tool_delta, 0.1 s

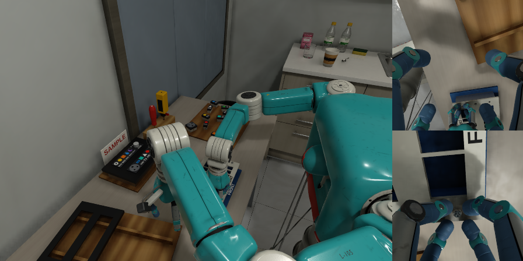R 67 689 561, 0 100 1, 27 1 -96, 18, tips 0 -16 123, 16 0 123, 0 16 123, -15 0 123. L -53 510 370, 1 100 0, -99 1 -16, 76, tips 0 45 123, 44 0 123, 0 -45 123, -44 0 123. Base. Camera 757, 0 59 81, 100 0 0

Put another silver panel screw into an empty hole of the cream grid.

R508486485500500500503t500498499i502500500m500502499r497500500 L500500500500500500501t500499500i500500500m500500500r500500500 B500500500
